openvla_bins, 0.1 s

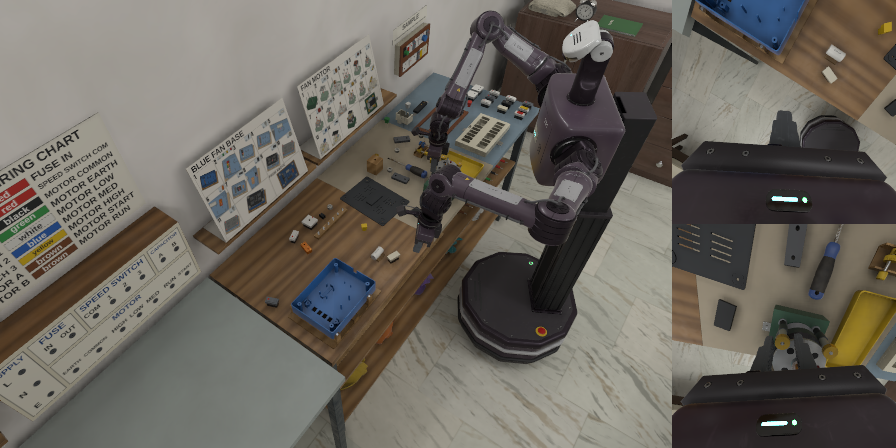R 384 -227 1883, 6 65 75, 34 -72 60, 29. L 253 75 1508, -14 67 72, 21 -69 69, 0. Base. Camera 1440, -6 -65 -76

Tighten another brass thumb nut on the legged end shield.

128 128 128 128 128 128 67 128 128 128 128 128 128 0 128 128 128
